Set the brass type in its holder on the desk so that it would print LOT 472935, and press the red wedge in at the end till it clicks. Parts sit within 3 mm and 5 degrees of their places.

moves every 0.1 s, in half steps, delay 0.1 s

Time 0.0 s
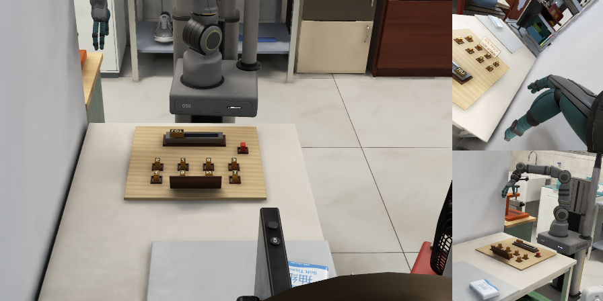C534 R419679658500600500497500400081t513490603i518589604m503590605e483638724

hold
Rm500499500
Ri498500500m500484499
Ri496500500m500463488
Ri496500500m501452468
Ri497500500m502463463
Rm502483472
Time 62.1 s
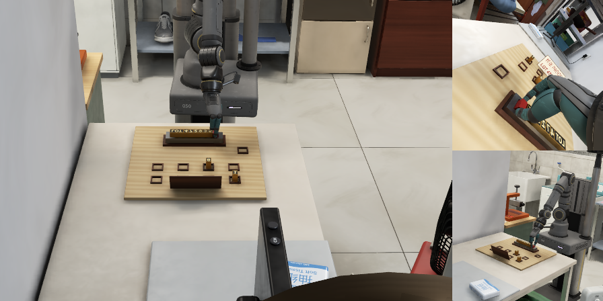C534 R499741637499600500503500400010t513523605i513553606m506538553e493638718

Rt500497500i500503500
R498488500500498498500t500492500i500509500m500499503
R498476500500496498500t500491500i500511500m500500505
R500472500500488498500m500500505
R498476502500478500500m500500505
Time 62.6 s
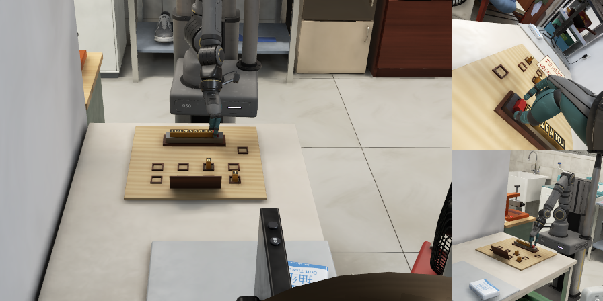C534 R499740637500600500504500400020t513516605i513561606m506537556e493638719

R495486505500470500500m499500504
R491494509500462500500m499500504
R490498511500458500500
R490498511500454500500
R491498509500452500500
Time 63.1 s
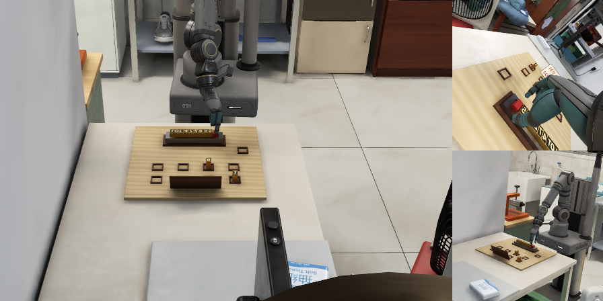C534 R498737639500600500523500403026t513512605i513566605m505537562e489638721

R490498511500452500500
R488500510500452498500
R488500512500456498500
R488500512500462498500
R490502511500474500500
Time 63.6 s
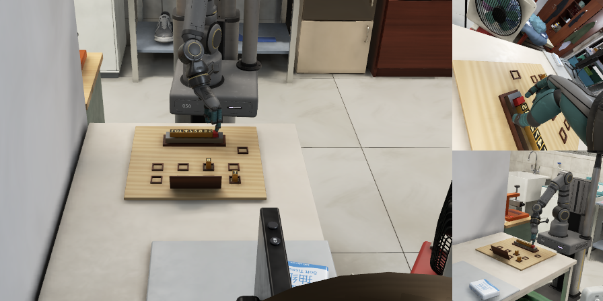C534 R497737641501600500553500415027t513512605i513566605m505537562e487638719

R493500509
R495500505
R495500503
hold
hold
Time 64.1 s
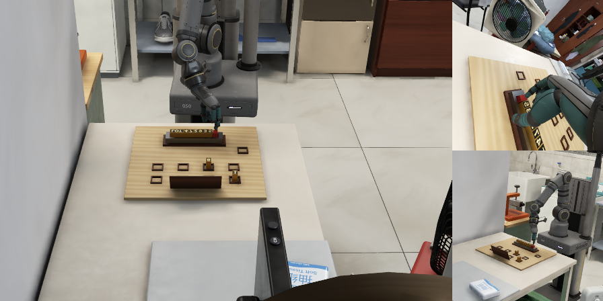C534 R495737643501600500562500422027t513512605i513566605m505537562e486638718

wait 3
R500504500
R500508500500502500500
R500510500
R498510502
R498512502
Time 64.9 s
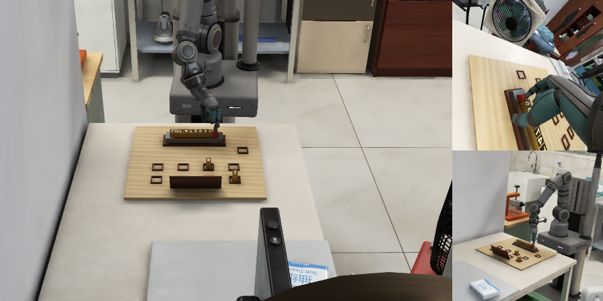C534 R495738643501600500562500421027t513512605i513566605m505537562e486638718

R495514503
R495518503
R493522503i499500500
R493526503
R493528503
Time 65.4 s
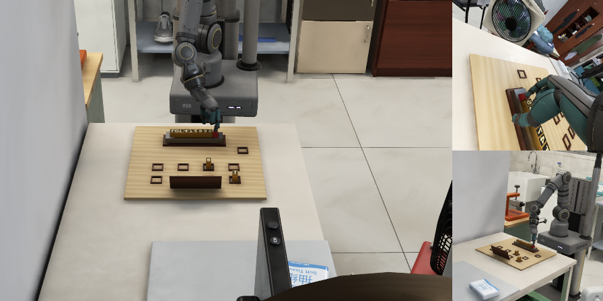C534 R495739643501600499562498421027t513512605i513567605m505537562e486638717

Ri499498501
R493526503
R496518499i499496502
R500508498
R503500494i499495501
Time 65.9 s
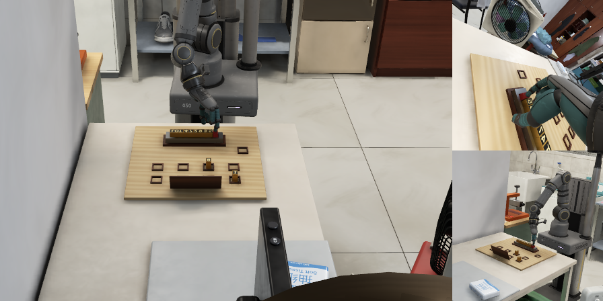C534 R495739644503600497562496422028t513512605i513569605m505537562e485638717

R503494492
R503492494i499496500
R501490496
R500490498i500500499
Ri501502499
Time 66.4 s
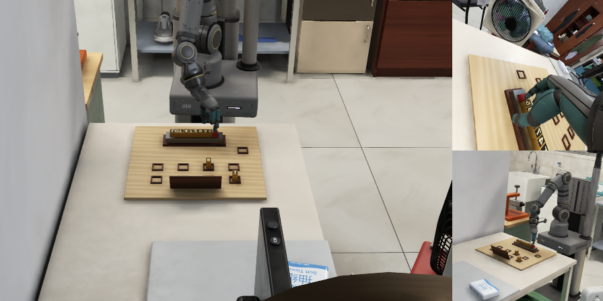C534 R495738643501600500562499421026t513512605i512564606m505537562e486638718

R500496500
Ri500502500
hold
hold
hold
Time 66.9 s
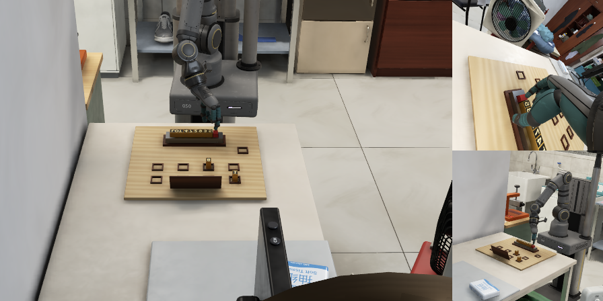C534 R495737643501600500562500421027t513512605i513567605m505537562e486638719

R498482500500502500500
R494464499500506500500
R482444497500516500500
R468436495500528500500
R454438493500540500500
R445444492500546500500
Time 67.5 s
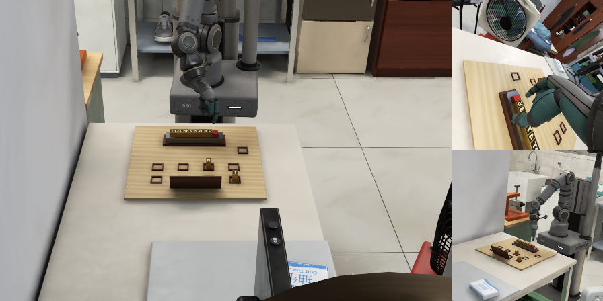C534 R493730643501600500556500417027t513512605i513567605m505537562e489638724

R440454493500550500500
R434460493500550500500
R432466492500550502500
R428470492500548502500
R432474492500542502500
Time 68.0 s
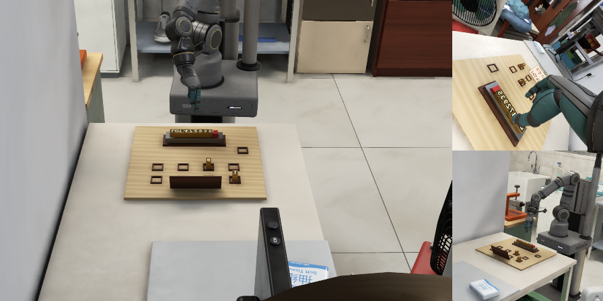C534 R482721641501600500526500404027t513512605i513567605m505537562e494638732

R440476493500534500500
R454482493500522500500
R470488496
R482494497
R490496499500502500500
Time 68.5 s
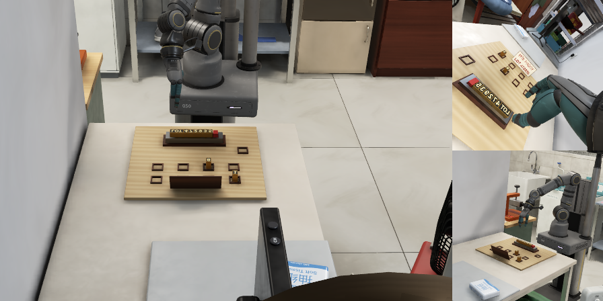C534 R471716640500600500505500400027t513512605i513567605m505537562e496639732

hold
hold
hold
hold
hold
